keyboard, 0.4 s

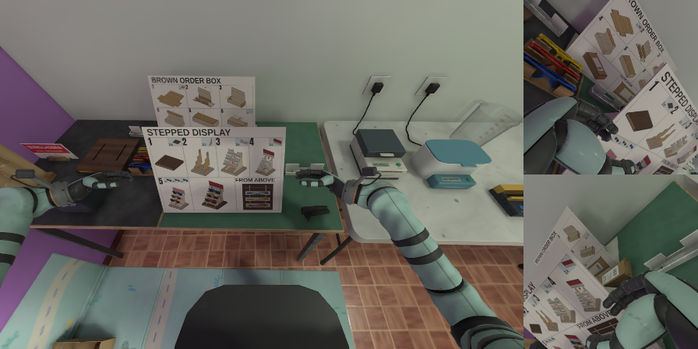R 112 418 289, -100 0 0, 0 50 87, 35, tips 13 15 105, 18 63 106, 4 63 105. L -393 421 286, 100 0 0, 0 -50 -87, 35, tips 13 -16 104, 17 -63 105, 3 -63 105. Base. Head 0 45. Camera 1339, 0 81 59, 100 0 0

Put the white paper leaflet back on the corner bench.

R> d2 s1 x1 L> d1 r2 s2
